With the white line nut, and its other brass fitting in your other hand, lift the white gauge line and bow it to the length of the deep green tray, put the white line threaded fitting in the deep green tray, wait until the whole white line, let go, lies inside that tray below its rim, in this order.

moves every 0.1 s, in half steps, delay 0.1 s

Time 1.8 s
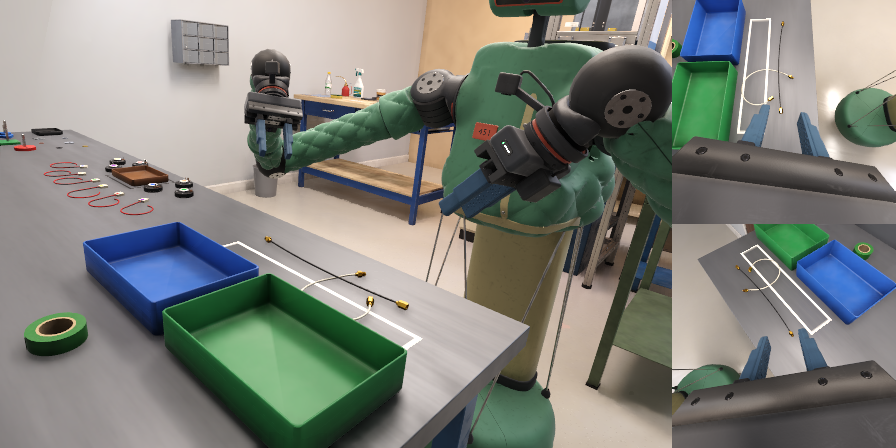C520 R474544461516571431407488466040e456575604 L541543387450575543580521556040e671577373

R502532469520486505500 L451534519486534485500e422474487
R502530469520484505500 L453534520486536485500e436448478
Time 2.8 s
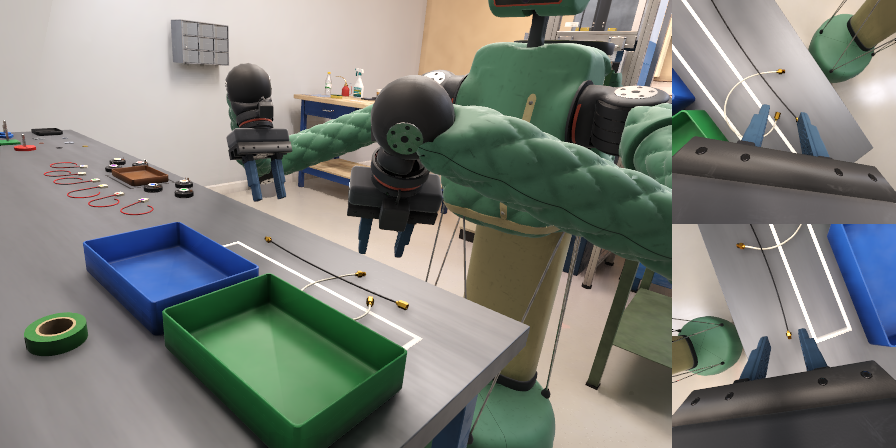C520 R473562447526589463421498439040e452573579 L520562394499590544600503496040e642549364

R504506495506494500500 L495508502498512495500e474484502
R503500499
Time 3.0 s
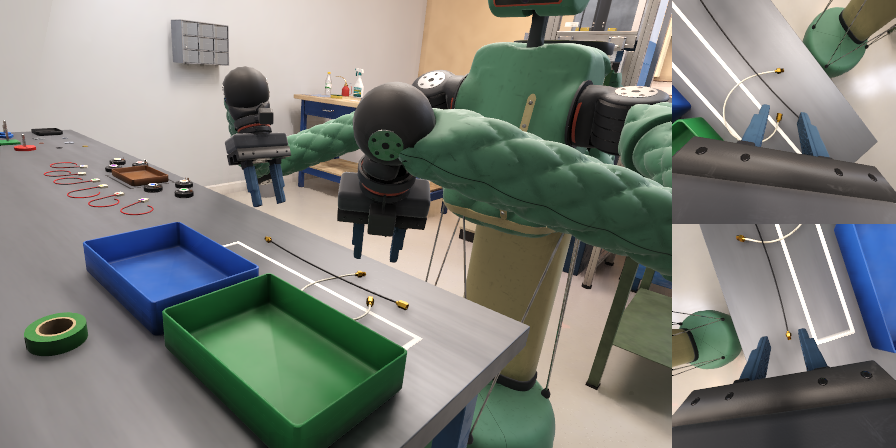C520 R474564447527590467423500436040e452573576 L519563394504590543599500489040e640545363

hold
hold
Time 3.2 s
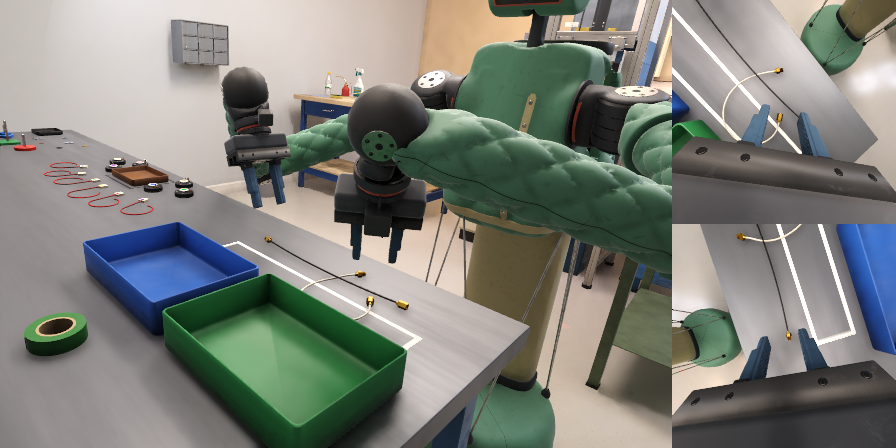C520 R474564446527591468423500436040e452572576 L519564394506590543599499488040e638544363

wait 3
R504494499 L504496501
hold
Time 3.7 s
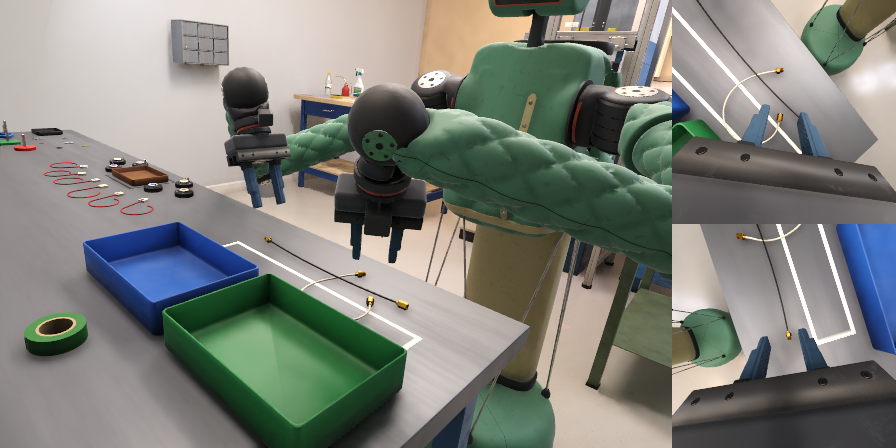C520 R473564447527591467423500436040e452572576 L518564394505590543599500488040e638544363

hold
hold
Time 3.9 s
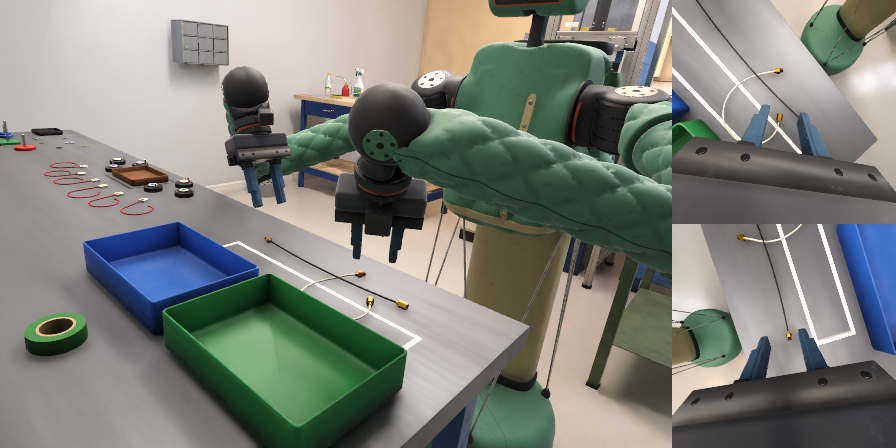C520 R474564446527590467423500436040e452572575 L519564394505590543599500488040e638544363

hold
Re490480503
Re480454514
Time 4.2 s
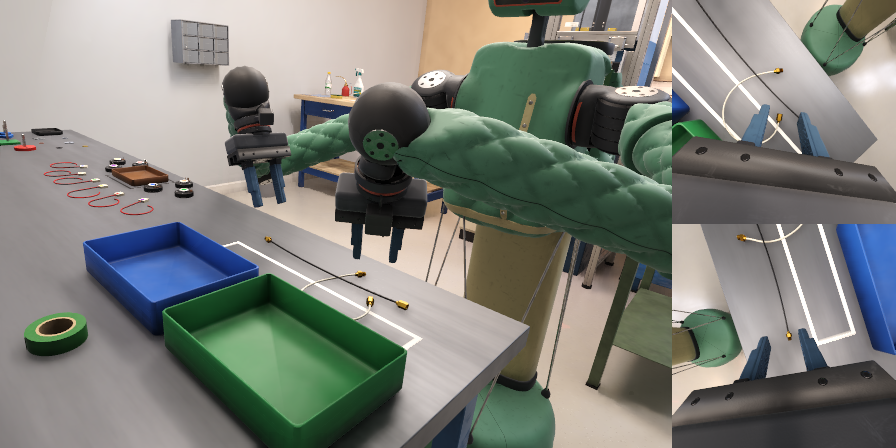C520 R474564446527591467423500436040e452572575 L519564394505590543599500488040e638544363

Re476440519
Re479442518
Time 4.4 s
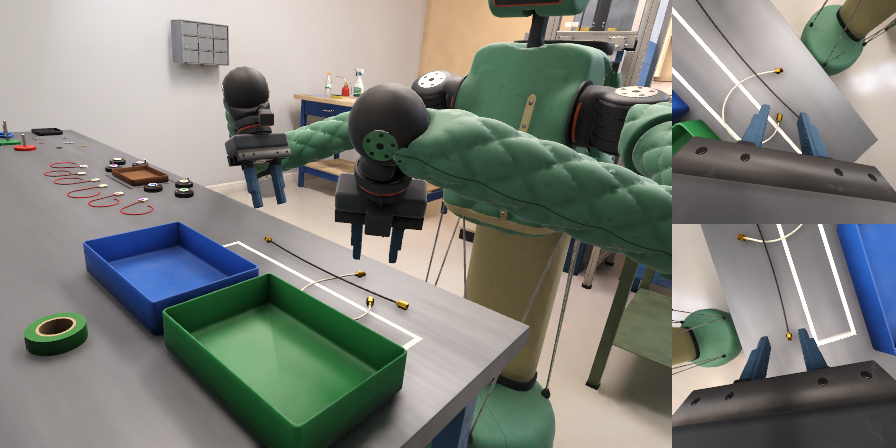C520 R474564446527591468423500436040e449568578 L519564394505590543599500488040e638544363

Re481444517
Re483446513
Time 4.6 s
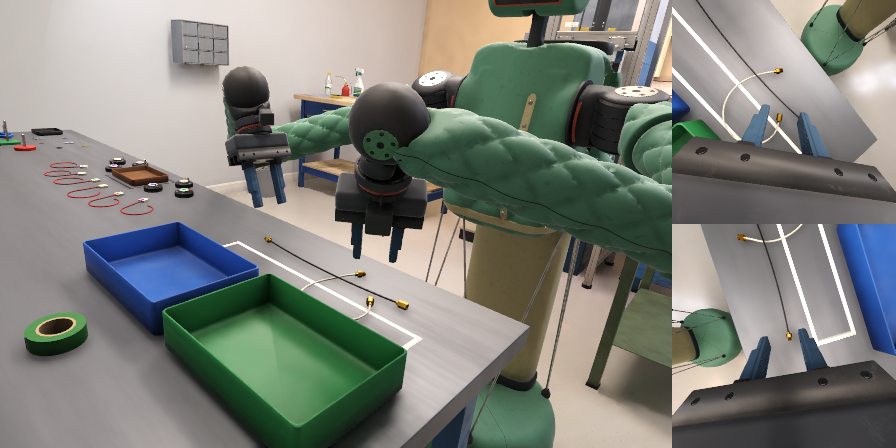C520 R474564446527591468423500436040e447561580 L519564394505590543599500488040e639544363

Re484442509
Re486446510
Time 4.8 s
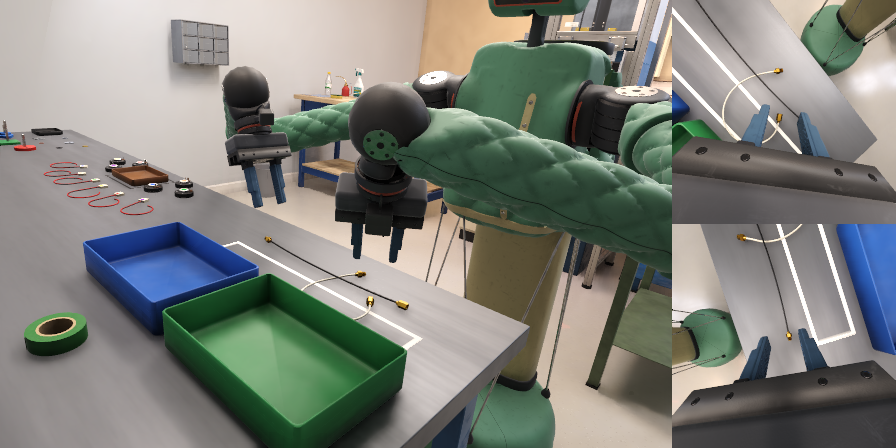C520 R474564446527591468423500436040e445555583 L519564394505590543599500488040e638544363

Re488450509
Re492462499
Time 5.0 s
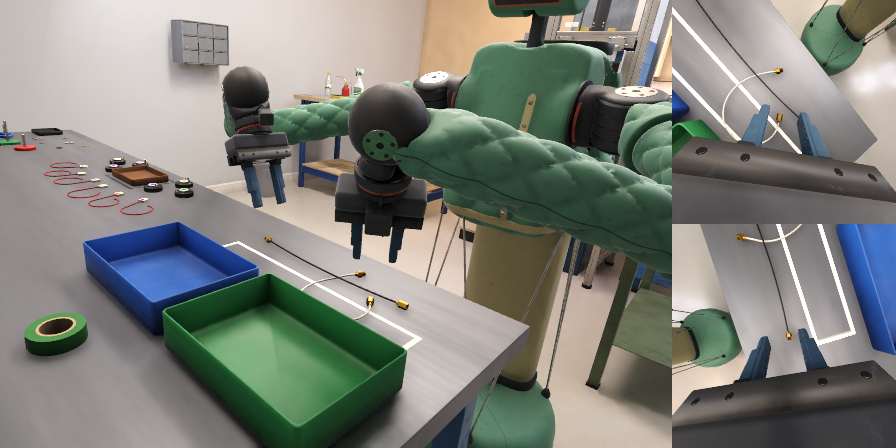C520 R474564446527591468423500436040e444548585 L519564394505590543599500488040e638544363

hold
hold
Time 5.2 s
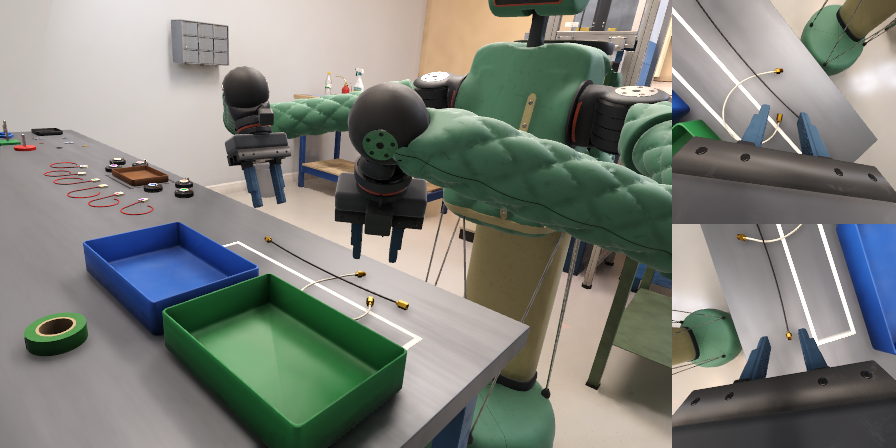C520 R474564446527591467423500436040e443544586 L519564395505590543599500488040e638544363

hold
R503516497500502500488 L501516496499500502481
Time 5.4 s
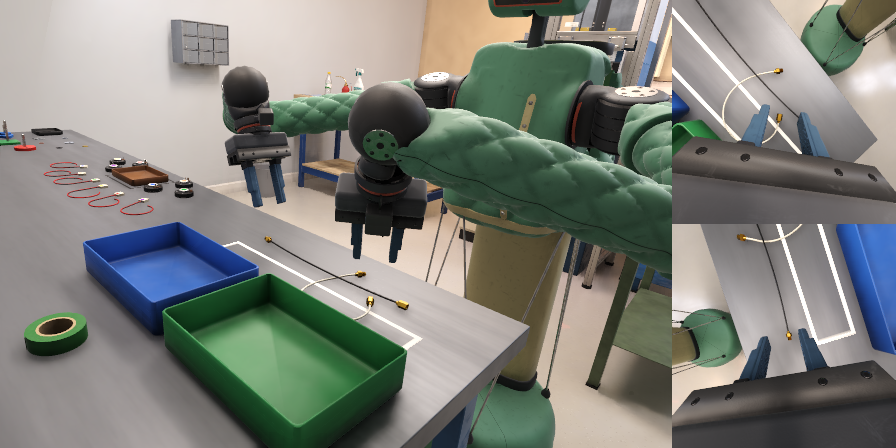C520 R474564446527591467423500436040e443543586 L519564395505590543599500488040e638544363

R504536495 L503534492
R505554493500502500500 L503552491500498500500
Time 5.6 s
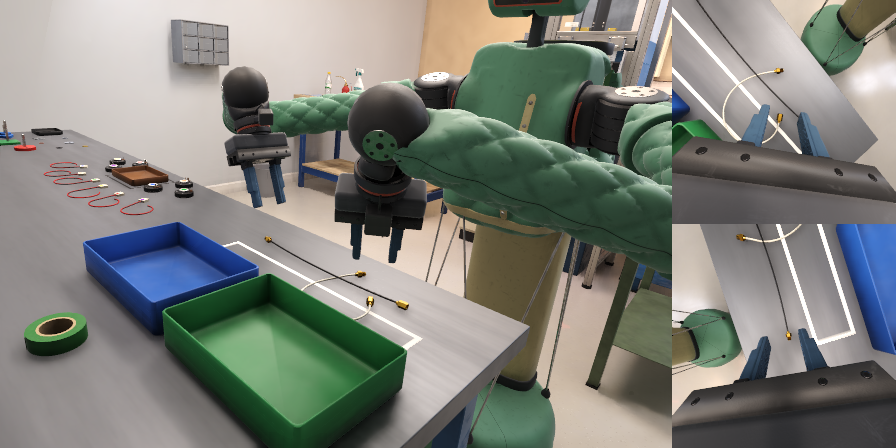C520 R474565446527591467423500436040e443543586 L518565394505590543599500488040e639544363

R502556494499504502500 L501558492
R503550497 L502552494
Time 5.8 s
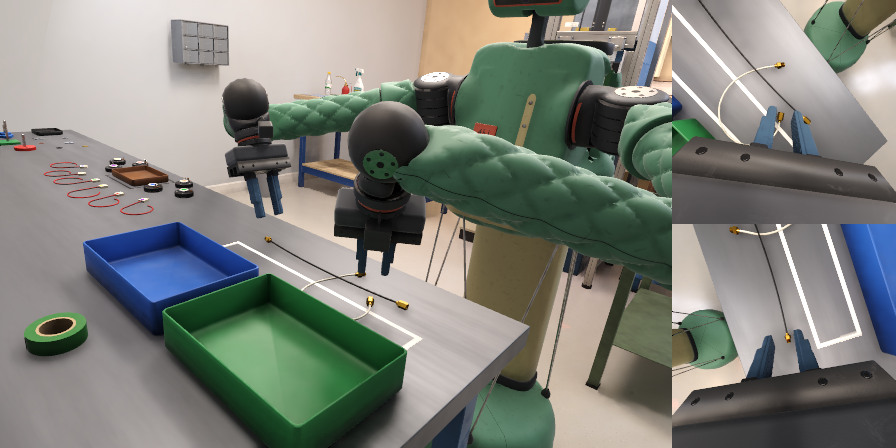C520 R474569446527590467423500437028e443546586 L519568394505590543599500489022e640547364

R503540499 L503542499499498502500
R502526501 L504526501
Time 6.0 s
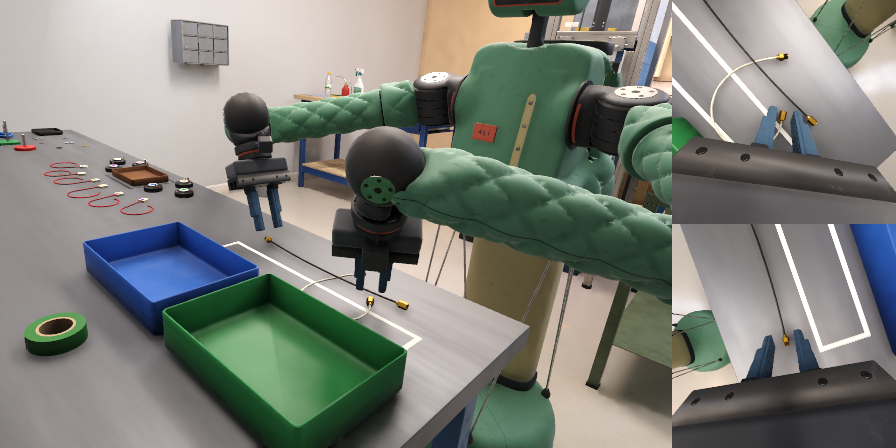C520 R474576445526591467422500438028e444548587 L518576393505590543599500489021e640550364

R504520501 L504518501
L502508501
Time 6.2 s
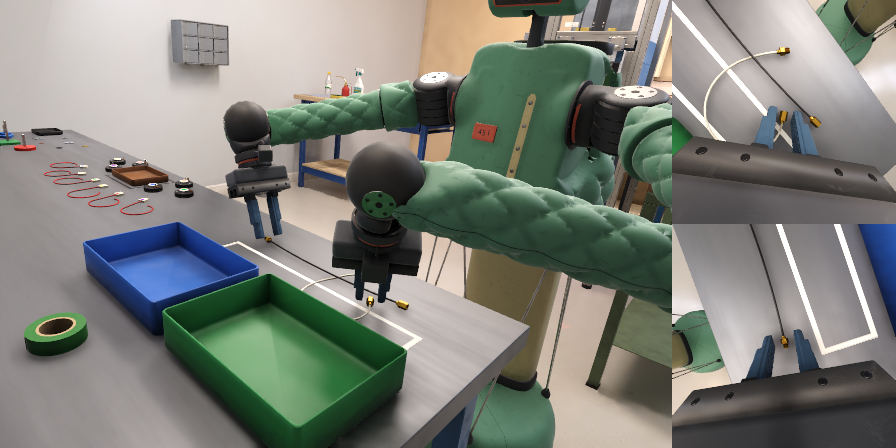C520 R474580445526591467422500438028e444550587 L518580393504590543600500490021e641551364

R502500501
hold
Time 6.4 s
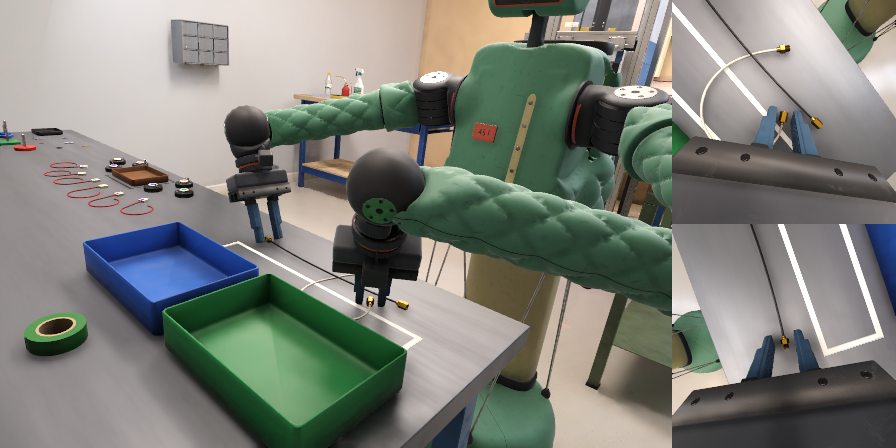C520 R474581445526591467422500438028e444550587 L518581393504590543600501490021e641552365

hold
R502500501500500500494 L503500499500500500495
R502500501500500500472 L503500499500500500479
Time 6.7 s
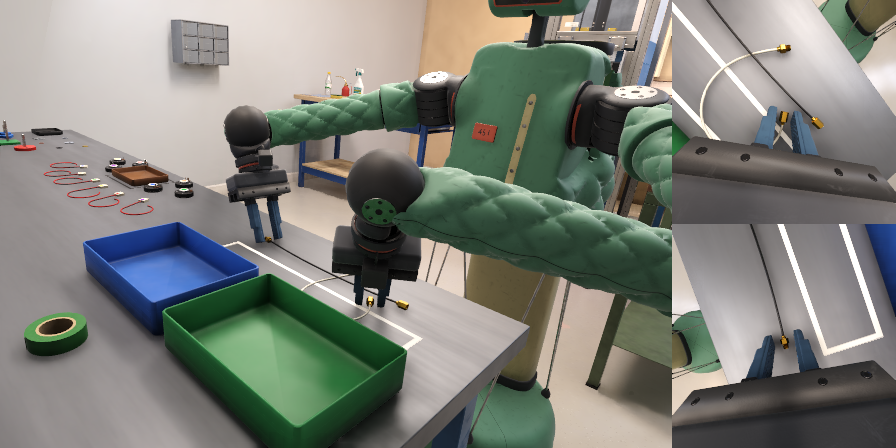C520 R474581445526591467422500438028e444550587 L518581393504590542600501490021e641552365

R502502501 L502500501
R503502499
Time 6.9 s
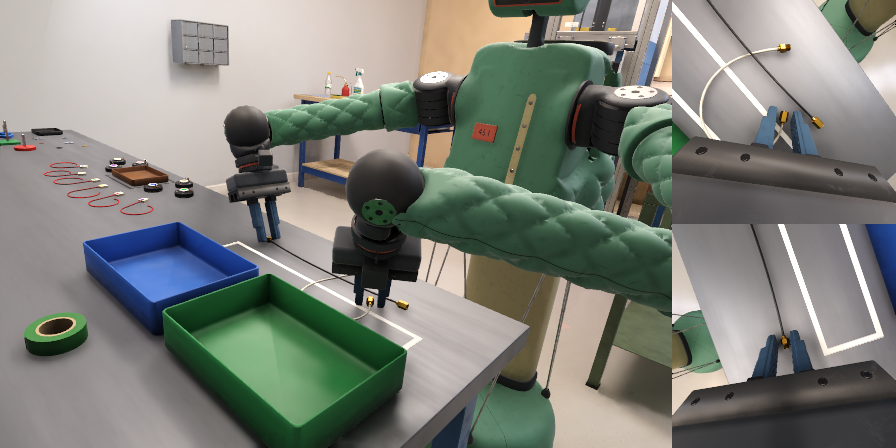C520 R474581445526591467422500438011e444550588 L518581392504590543600500490018e641552365

hold
R503498499
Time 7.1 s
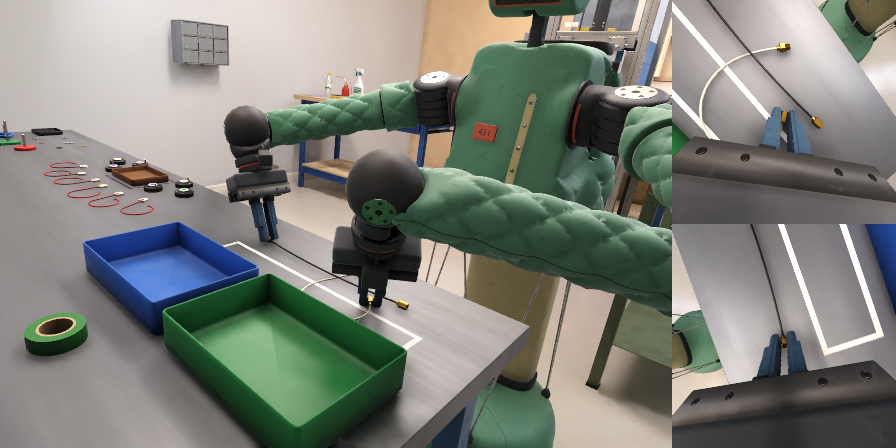C520 R474581445526591467422500438010e444550588 L519581392504590542600500490010e641552365

R503476499 L502496501
R505452498 L502492501500498500500
R508434496 L504490499500492500500
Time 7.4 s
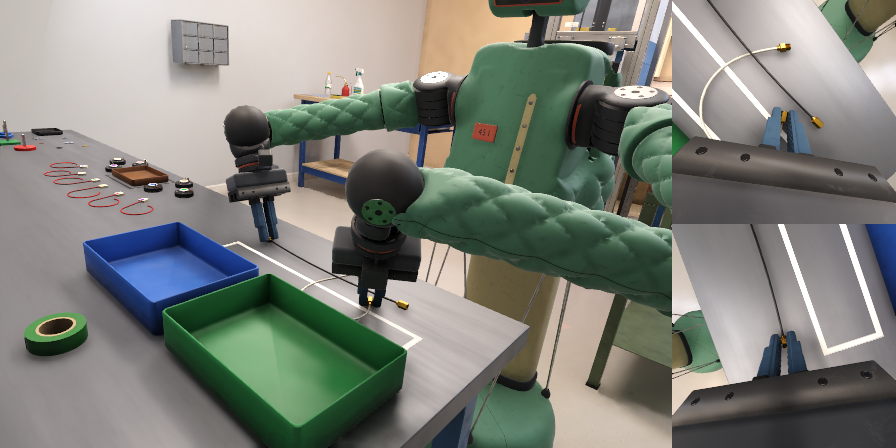C520 R474580445526591467422500438010e444550587 L518581392504590543600500490010e641552365

R510438497e494476475 L507490498500482500500
R507452498 L508492496500472500500
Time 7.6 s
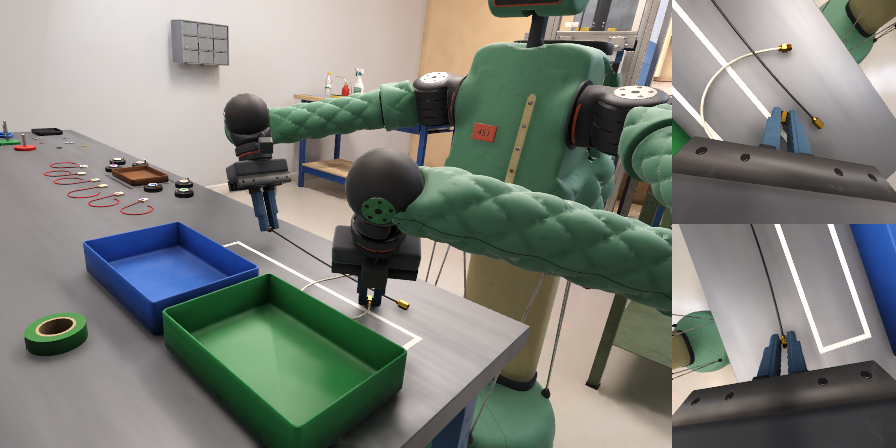C520 R474574445526591467422500438010e444548586 L518580392503590543600500492010e642552364

R505470498 L508494494500466500500
L506496494502464501500
